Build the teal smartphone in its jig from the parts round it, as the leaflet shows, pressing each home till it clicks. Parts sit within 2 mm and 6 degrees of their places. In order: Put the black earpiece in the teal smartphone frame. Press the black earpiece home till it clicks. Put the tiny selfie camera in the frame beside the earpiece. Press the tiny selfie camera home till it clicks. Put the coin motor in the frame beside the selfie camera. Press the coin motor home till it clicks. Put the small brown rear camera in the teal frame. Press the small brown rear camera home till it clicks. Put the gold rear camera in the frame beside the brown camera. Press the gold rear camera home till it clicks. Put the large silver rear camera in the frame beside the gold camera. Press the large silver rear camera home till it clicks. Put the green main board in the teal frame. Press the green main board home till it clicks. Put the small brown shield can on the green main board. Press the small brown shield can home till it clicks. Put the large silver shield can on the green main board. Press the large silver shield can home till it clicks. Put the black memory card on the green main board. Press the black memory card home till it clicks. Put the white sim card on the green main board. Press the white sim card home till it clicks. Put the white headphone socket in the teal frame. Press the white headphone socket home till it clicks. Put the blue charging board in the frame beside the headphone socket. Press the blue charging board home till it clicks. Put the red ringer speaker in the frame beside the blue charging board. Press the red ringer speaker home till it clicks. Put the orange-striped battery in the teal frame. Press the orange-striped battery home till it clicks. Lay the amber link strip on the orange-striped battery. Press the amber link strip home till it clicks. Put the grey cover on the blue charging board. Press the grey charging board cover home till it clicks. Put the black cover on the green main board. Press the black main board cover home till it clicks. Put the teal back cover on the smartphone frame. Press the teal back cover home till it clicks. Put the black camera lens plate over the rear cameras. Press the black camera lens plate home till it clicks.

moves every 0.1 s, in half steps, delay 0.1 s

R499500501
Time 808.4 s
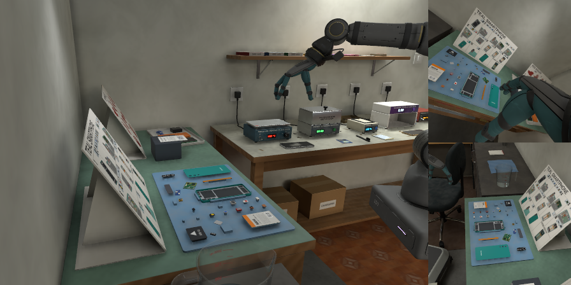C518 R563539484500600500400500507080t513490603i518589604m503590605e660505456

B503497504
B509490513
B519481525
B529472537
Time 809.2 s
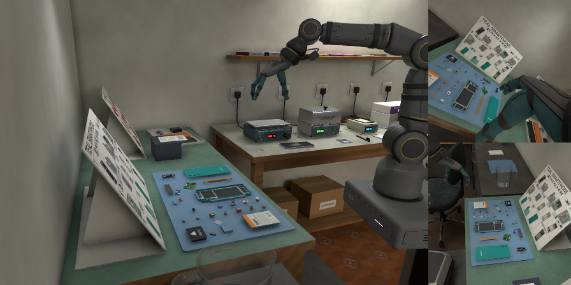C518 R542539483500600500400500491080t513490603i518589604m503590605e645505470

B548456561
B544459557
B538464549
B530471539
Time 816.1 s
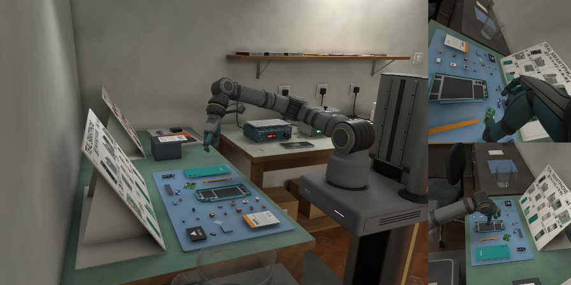C518 R501584489500600500454500411030t513509592i513568592m505537562e580558542

R514520455499546499500t501505499i501495500
R515520453500546500500i501495500
R517518455499546501500e520460497
R515518453499544501500t500501500i500498500
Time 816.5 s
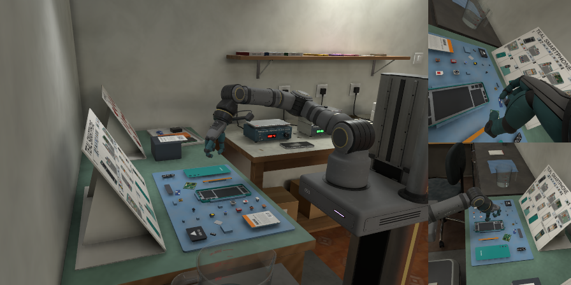C518 R503588481500600500433500426017t514518590i514559592m505537562e584553543

R514518455499544501500t500503500
R514520455500544500500t500504500
R514520455500546500500t500501500i500497499
R515520456500546500500t500506498i501493497m500500498
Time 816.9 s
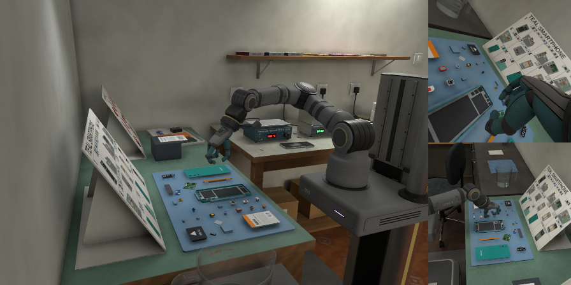C518 R506591474500600500417500445014t514520590i514557592m505537562e586545541

R513518459499544501500t500501500i500499500m500499500
R511516463499540501500i500502501m500500501e489454463
R508512469497530500500
R507508479500522500500
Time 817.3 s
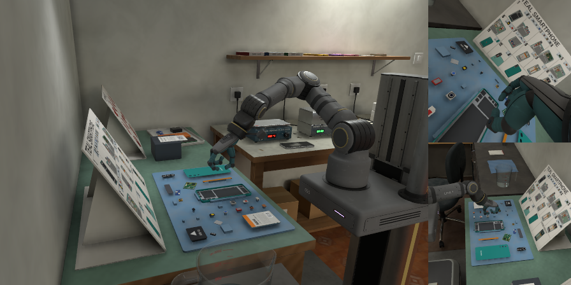C518 R508594468500600500406500467010t514523590i515554591m505536562e585535535

R504504487500512500500
hold
R500500497
hold
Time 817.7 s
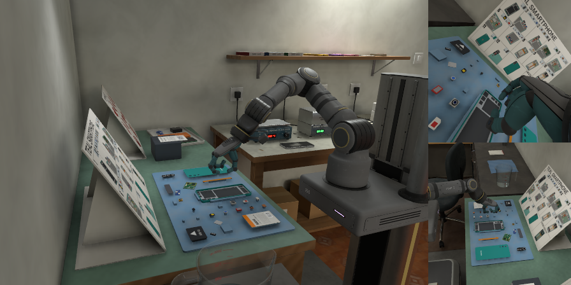C518 R509595465500600500403500476012t514522590i515556592m505537563e584533532

hold
R491510477500512500500t500501500i500498499
R484522451500526500500t501506498i501494497m500500498
R474536415500544500500t500502499i500498499m500500499
R466546390500558500500t501507498i501494498m500500498e399492374
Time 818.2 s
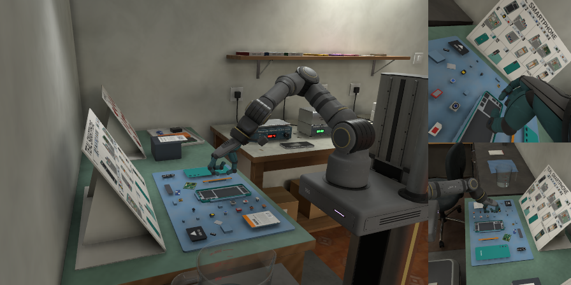C518 R508596462500600500402500481010t514523590i515554591m505537562e581531529

R462550374500566500500t500499501i499502502m500500501e387516353
R460552367500570500500e389540339
R459554366501572501500e402560329
R462554369501570501500e422574326
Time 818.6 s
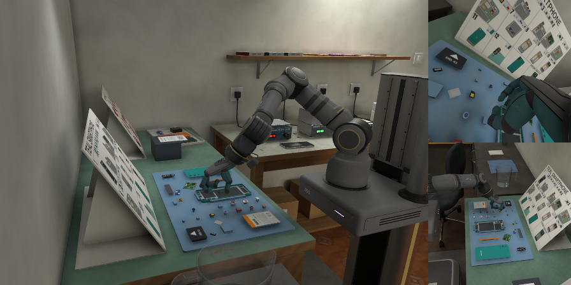C518 R502604444501600500401501514006t515526590i515553591m505537562e564532508

R472546393501556501500e447570354
R482534425501540501500
R491524460501522501500
R496520484
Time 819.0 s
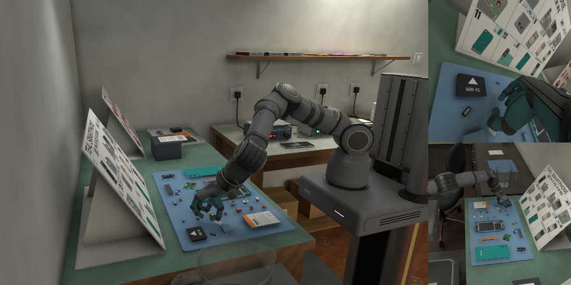C518 R497611425501600500411501546008t514524590i514554592m505537562e554543484

R499516496
R500514500
R500512500
R500512500
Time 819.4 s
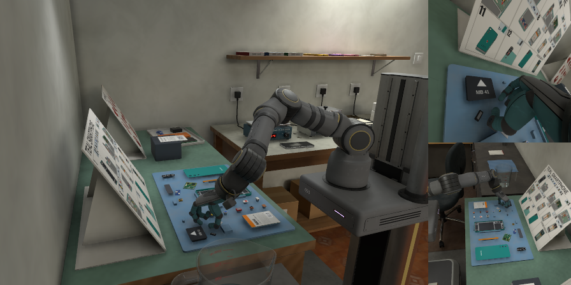C518 R497614423500600501413500550008t514524590i514554592m505537562e553545480

hold
hold
hold
R500486500i500501501
R501470496500500500500
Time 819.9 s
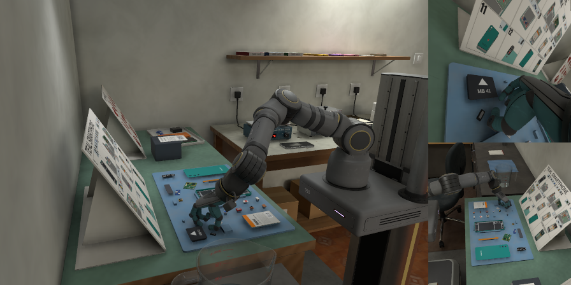C518 R496615423500600500413500550008t514524590i515554591m505537562e553546480

R513464482496500504500i500501501
R527470467490500510500
R532486462489500511500e506490497
R530496467490500510500i500500499
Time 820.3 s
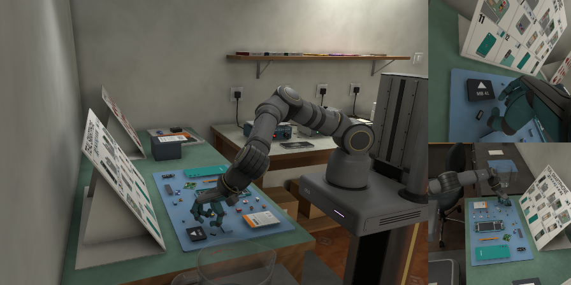C518 R498611421498600499413499550009t514524590i515555592m505537562e554543480

R520502480
hold
R503500497499500501500
hold
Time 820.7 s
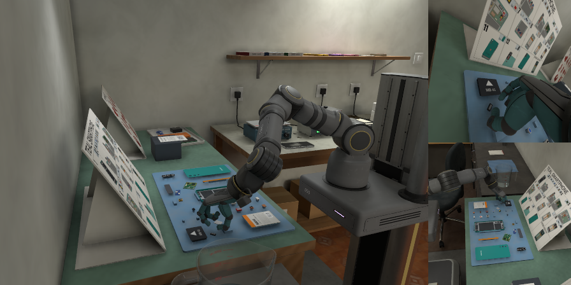C518 R502611416494600494413497550009t514524590i515555591m505537562e555543479

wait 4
R500498503
hold
hold
hold
R499508499500500503500
R497516497501498504500
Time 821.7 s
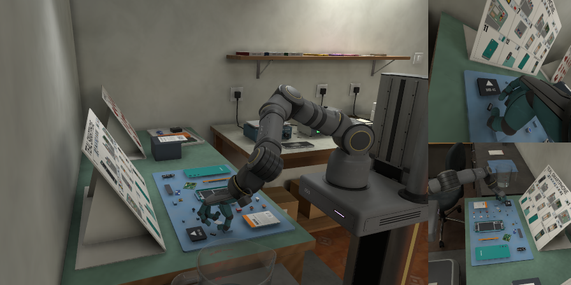C518 R502611416493600494413497550009t514524590i515555591m505537562e555542479

R499522496501498504500
R499520499
R500516500
R500512503
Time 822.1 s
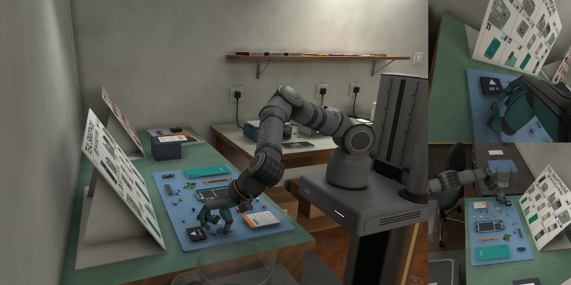C518 R501613416491599495413495549009t514524590i515555591m505537562e554544478

hold
hold
hold
hold
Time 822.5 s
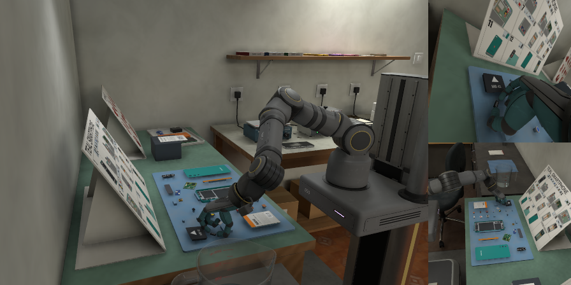C518 R502615416491599495413495549009t514524590i515555591m505537562e554544478

hold
Rt500505500i500496500
hold
Ri500496500
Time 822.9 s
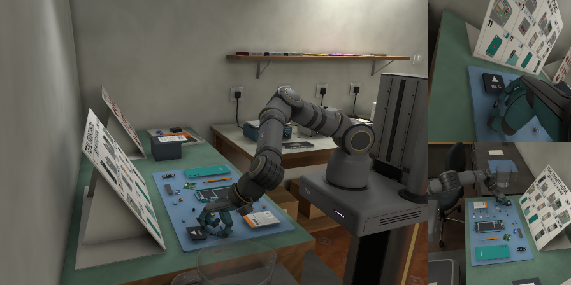C518 R501615416491599495413495549008t515525590i515554591m505537562e554544478

Ri500495500
hold
Rt500497500i500499500
R500500500t500500498i500498498m500500498
Rt501501498m500500497
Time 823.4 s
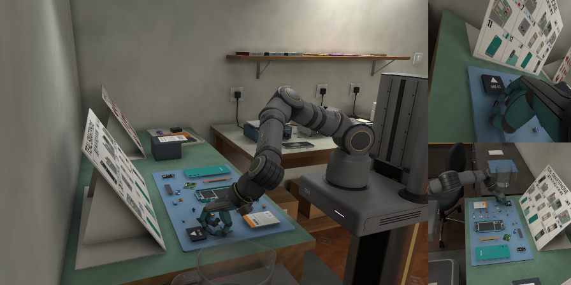C518 R501615416491599495413495549003t514528591i515550592m505537562e554544478

R500498500t501503499i501496499
R499496501m500500497
R499490501t500502500i500498500
R499484501m500500497
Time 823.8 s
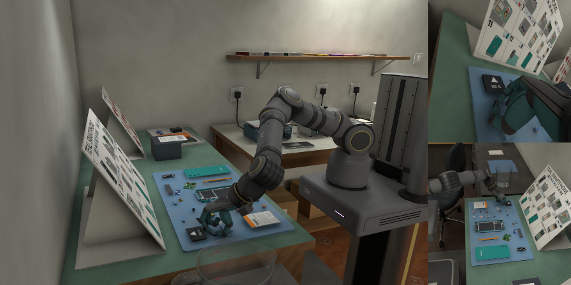C518 R502615416491599495413495549003t515527590i516549592m505537559e554544478

R500480500
R500478500t500503499i501497499m500500499
R499478513500506500500
R493476535500516500500
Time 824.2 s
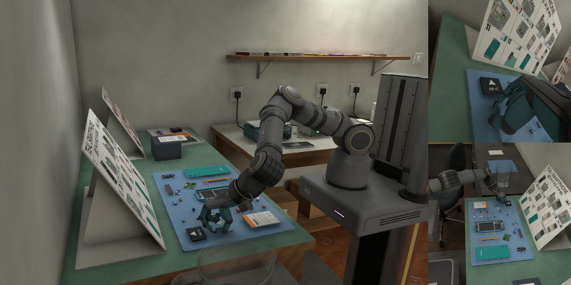C518 R501612416491599495413495549003t515527590i515549592m505537556e555543478

R487478566499530499500e503488531
R482482598499542499500e501488544
R479490620499552496500e501490552
R476494632497558497500e503490554
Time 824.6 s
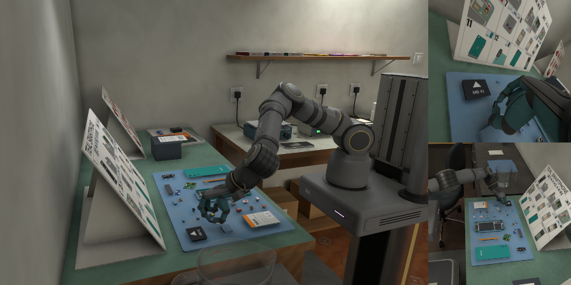C518 R500609424491599495420495560003t515527590i516549592m505537556e555541482

R475498633497560497500e503494551
R475500633497560497500e504496549
R476504629497558497500e503502545
R478512622497554497500e501506541
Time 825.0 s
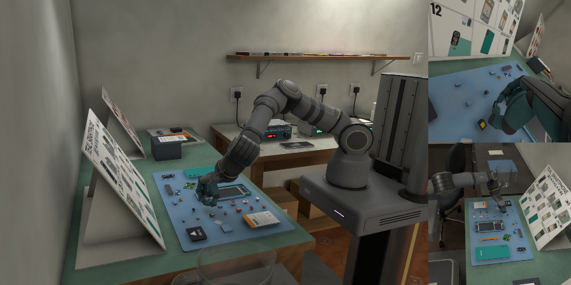C518 R496608445491600496443498582003t515527590i516549592m505537556e556539491

R482520603499546499500e500510534
R486524579499536499500e497514525
R492520551500524500500
hold
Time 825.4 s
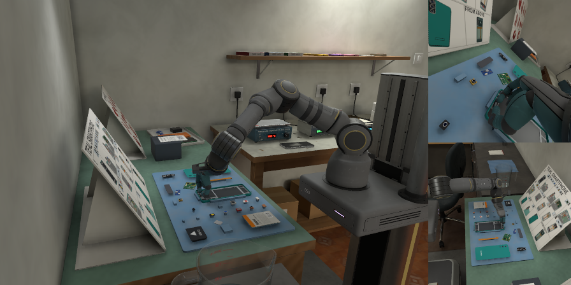C518 R493611462491600497467500594003t515527590i516549592m505537556e556540497

hold
hold
hold
R500504500
R500506500
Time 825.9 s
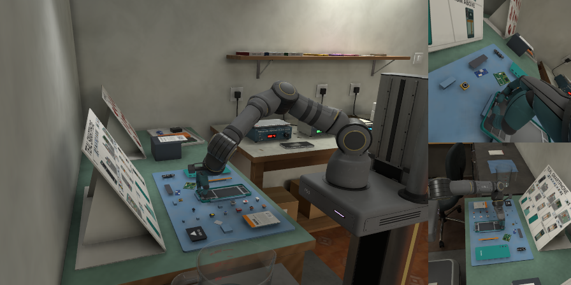C518 R492612466491600498473500596003t515527590i516549592m505537556e556541498

R500510500499498499500
R500508500
hold
R499502501500500500500
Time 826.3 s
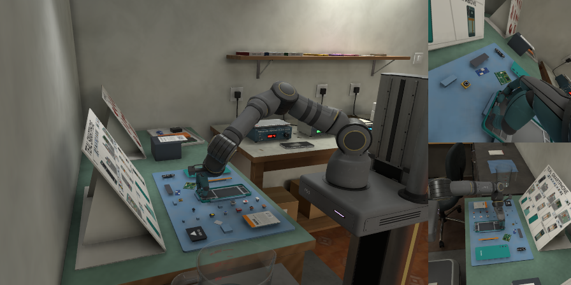C518 R492614466492600498472500596003t515527590i516549592m505537556e555542498

hold
hold
hold
Rt500501499i500499499
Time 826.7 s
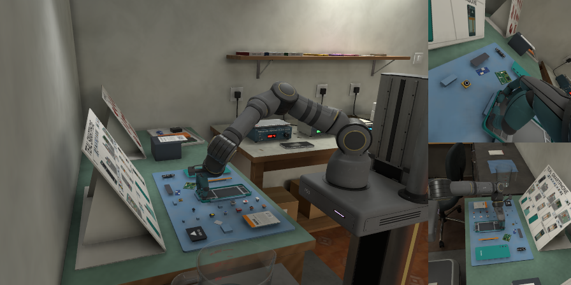C518 R492614466492600498472500596003t515527590i516549592m505537556e555542498

R500500500t500501500i500500501
Rt500499500i500501500
Rt500498500i500502500
Rt500497500i500503500
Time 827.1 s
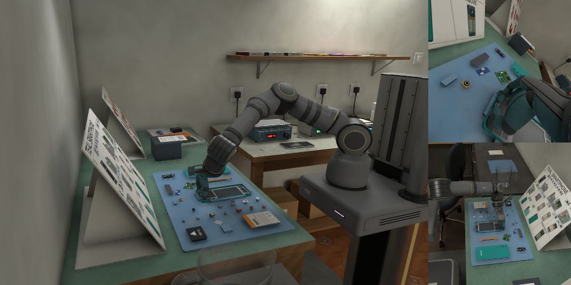C518 R492614466492600498472500596003t515527590i516549592m505537556e555542498

Ri499504500m500500501
Rt500499500m500500503
Rt500501500m500500504
R499494501t500501500m500500504
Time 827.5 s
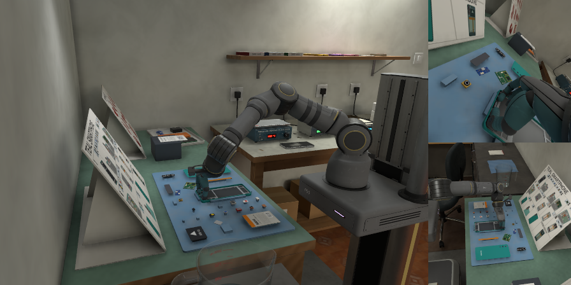C518 R492614466492600498472500596008t514524590i515553592m505537558e555542498

R499480501m500500503
R497474508506498497500
R497478520514496494500
R497486528521494493500m500500501
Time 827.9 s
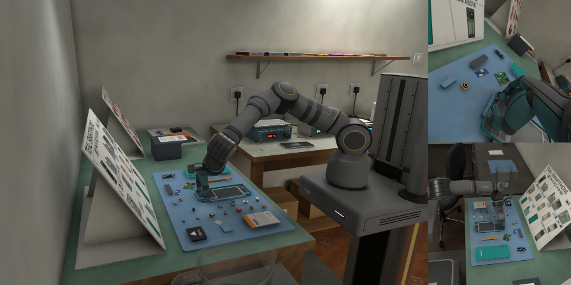C518 R492612466492600498472500596007t514525590i515554592m505537562e556541498

R497492528523494491500
R497494523517494494500
R499496513510496496500
R499498507
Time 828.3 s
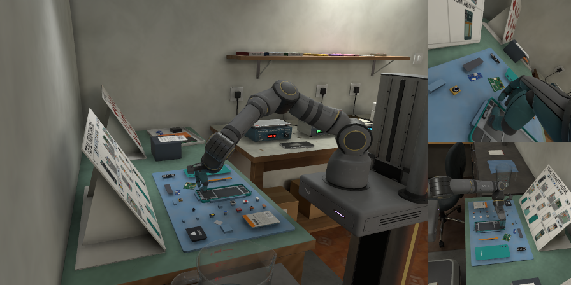C518 R492610470496600509469490594007t514525590i515554592m505536562e556541496

hold
hold
hold
R494506497t499494500i499506499
R489510497t499494501
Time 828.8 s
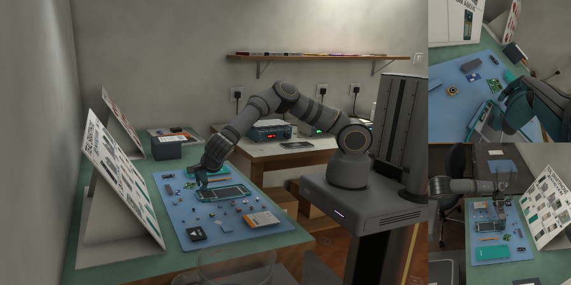C518 R492610471497599511468489594007t514525590i515554592m505536562e556541496

R489512497t499495500
R493510499
R497508500
R500508500
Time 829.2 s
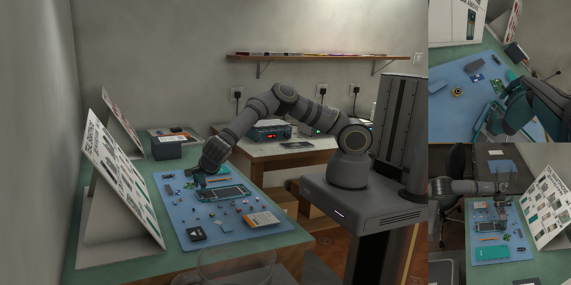C518 R490612471497599511468489594015t513520590i514559591m505537562e555542495

R500512500
R500518500t501499500
R500520500e493514501
R499522501e493516501
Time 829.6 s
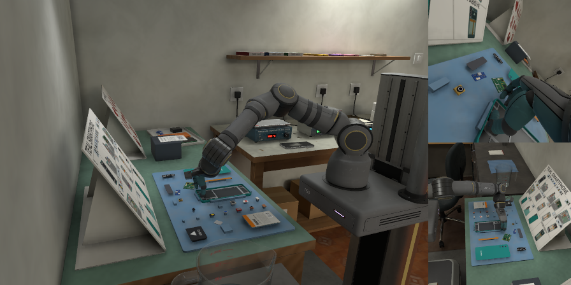C518 R490614471496599510468489594015t513520589i514560591m505537562e554543495

R499524501e493516501
R499524501
R499524504t501498504
Rt501497505
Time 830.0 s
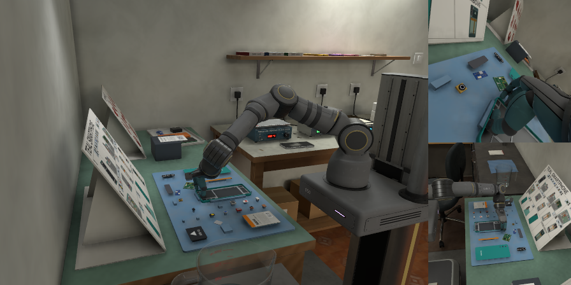C518 R490614470496599510468489594014t513521587i514560591m505537562e554544495

R499522504t502496505
Rt502495506i500500501
hold
Rt502494507
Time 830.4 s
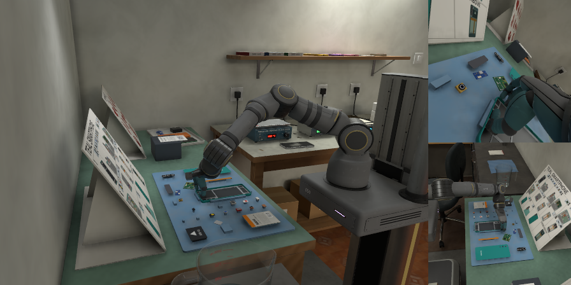C518 R490614470496599509468490594014t514521587i514560592m505537562e554544495

Ri500499500
hold
R497512503t501502504i501494500
R499488501503500500500t501502503
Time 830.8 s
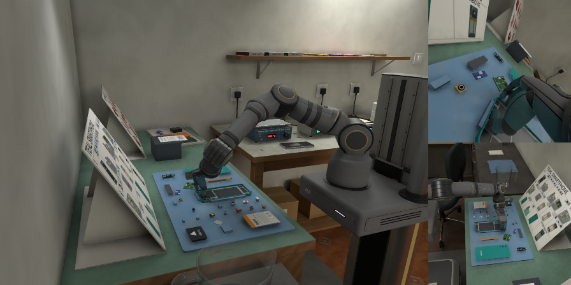C518 R490614470496600509468490594014t514521588i514560592m505537562e554544495

R499474496500492500500t501503502i500500499
R497466486500474500500i500501499
R497462472499452501500t500503499e521466521
R496466459499430499500t500502500e526462531
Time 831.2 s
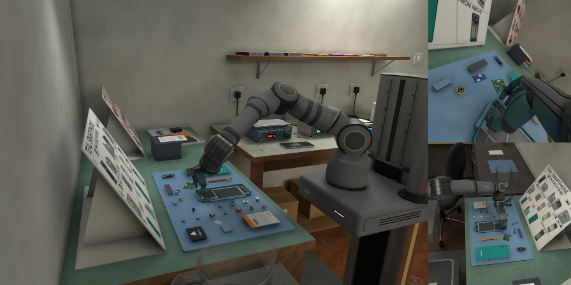C518 R490611469495600508461491592011t514524591i514558591m505537562e555541496

R496474451497414497500t500502500e527466538
R494484446497406497500t500500499i500496499e527470541
R494492443497402497500t501508495i502488495m500500498e526478542
R493496442497400497500t500501500i500496500m500501500e521488544
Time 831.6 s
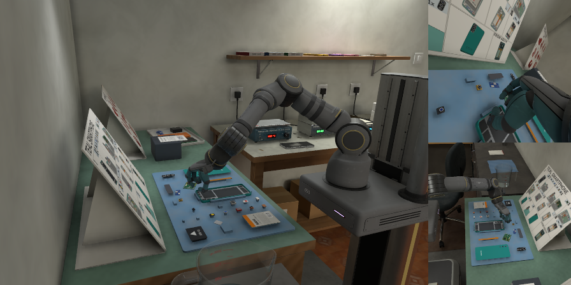C518 R489607461494600505424492565008t515526590i514557591m505537562e559536501

R493500442499400496500t500499500i500499500m500500501e517498542
R491504443500400497500t501508498i501493498m500500499e511508542
R491506446500404497500t500497501i500500501m500500501e504518541
R491508449499410499500t500503499i500496499m500500499e497528537
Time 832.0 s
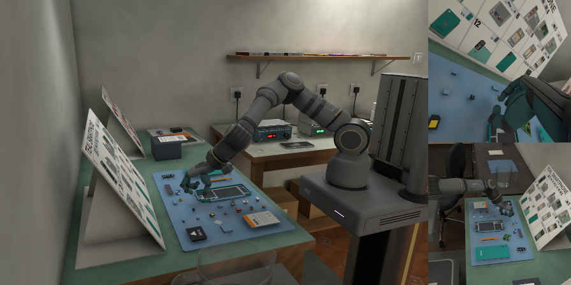C518 R488607452495600501401494515000t515531588i515550589m505537562e562535507

R491508458499424499500t499495502i499504502m500500501
R493508467499442499500
R496506479499462499500
Ri500501501
